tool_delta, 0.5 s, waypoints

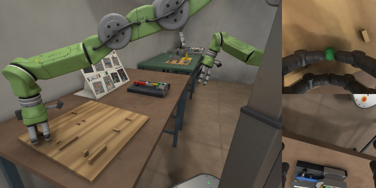R 369 280 929, -35 94 1, -2 0 -100, 126, tips 18 -74 147, 18 74 147, -18 74 147, -18 -74 147. L -357 376 447, 0 100 0, 56 0 -83, 11, tips 19 14 130, 18 -13 130, -18 -6 130, -18 6 130. Base. Camera 391, 0 39 92, 100 -1 0

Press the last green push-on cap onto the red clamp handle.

R500500500 L500500490500500500489t499496498i500506497m500504498r500495497 B500500500
